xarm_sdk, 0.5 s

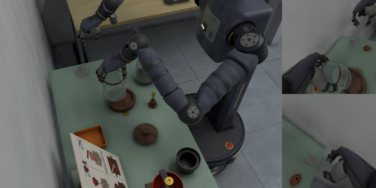R 610 -240 152, 14 0 -99, 99 0 14, 32, tips 15 23 124, 24 70 125, 6 70 125, -10 40 66, -21 39 60. L 565 53 189, 1 -1 -100, -94 34 -1, 76, tips 16 -1 124, 21 -93 125, 4 -93 126, -13 -87 122, -27 -90 109. Camera 725 893 1107, -20 -60 -77, -95 31 1
right.set_servo_cartesian([610.4, -239.6, 151.5, 172.1, 0.1, 90.1])
right.set_gripper_position(283)
right.move_thumb(15.0, 23.2, 124.5)
right.move_index(23.6, 70.1, 125.3)
right.move_middle(6.2, 70.3, 125.3)
right.move_ring(-10.0, 40.4, 65.9)
right.move_little(-21.2, 39.2, 59.8)
left.set_servo_cartesian([565.4, 52.5, 189.4, -179.5, -0.2, -110.0])
left.set_gripper_position(677)
left.move_thumb(15.5, -1.4, 124.5)
left.move_index(21.0, -92.5, 125.4)
left.move_middle(3.5, -93.2, 125.5)
left.move_ring(-12.9, -87.0, 121.7)
left.move_little(-27.3, -89.7, 109.0)

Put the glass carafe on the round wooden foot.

right.set_servo_cartesian([610.3, -239.7, 151.6, 172.1, 0.1, 90.1])
right.set_gripper_position(284)
right.move_thumb(15.1, 23.0, 124.5)
right.move_index(22.9, 70.1, 125.5)
right.move_middle(6.0, 70.5, 125.0)
right.move_ring(-10.1, 40.6, 66.4)
right.move_little(-20.5, 38.7, 59.9)
left.set_servo_cartesian([535.3, 42.2, 144.5, -180.1, -0.1, -110.0])
left.set_gripper_position(546)
left.move_thumb(14.5, -24.4, 123.5)
left.move_index(20.2, -80.1, 126.6)
left.move_middle(4.5, -86.1, 124.5)
left.move_ring(-12.6, -84.2, 121.6)
left.move_little(-27.3, -89.7, 109.2)
